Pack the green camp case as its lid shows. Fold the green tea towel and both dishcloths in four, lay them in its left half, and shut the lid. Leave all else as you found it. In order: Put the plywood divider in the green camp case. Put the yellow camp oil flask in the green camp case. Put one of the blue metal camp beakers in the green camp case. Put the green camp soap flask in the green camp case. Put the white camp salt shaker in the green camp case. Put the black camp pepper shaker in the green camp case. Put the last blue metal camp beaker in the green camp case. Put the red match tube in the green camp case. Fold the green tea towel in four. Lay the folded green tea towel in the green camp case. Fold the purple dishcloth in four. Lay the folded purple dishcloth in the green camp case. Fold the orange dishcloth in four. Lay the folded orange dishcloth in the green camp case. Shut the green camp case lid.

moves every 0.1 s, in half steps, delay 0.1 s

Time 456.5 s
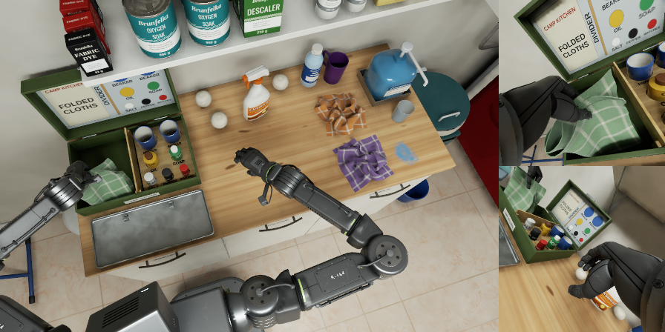C569 R498750348472593525432463563038t513515605i517564605m503564605r490565602l477566592e582712273 L380756342517598512553501415001t513470606i518456606m504457607r489460603l477460592e341706253

L489528531492504494500e515508527
L489528531492504496500e514508525
L488528529494504496500e518506528
L488528529494504496500e518508528
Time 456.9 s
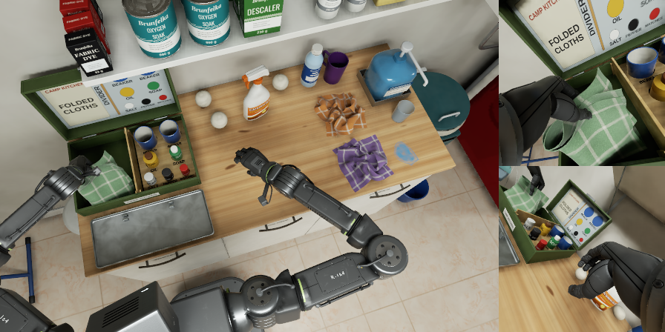C569 R498750348472593525432463563038t513515605i517564605m503565605r490565602l477566592e582712273 L378761348521598506551494414001t513470606i518456606m504458607r489460603l477460592e344708258

L490528528494504496500e518516528
L490528528494504496500e517518526
L490530528495506497500e520516529
L488530529495506497500e520520529
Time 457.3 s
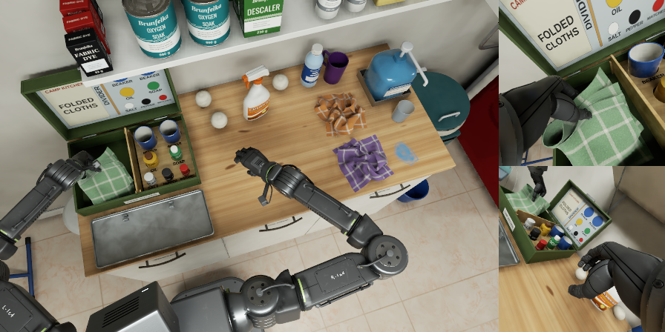C569 R498750348472593525432463563038t513515605i517564605m503565605r490565602l477566592e582712273 L377766353524597501548489413001t513470606i518456606m504458607r489460603l477460592e347710262

L490530528495506497500e522520529
L490532528495504497500e522520529
L490532527497504497500
L490530528497506499500
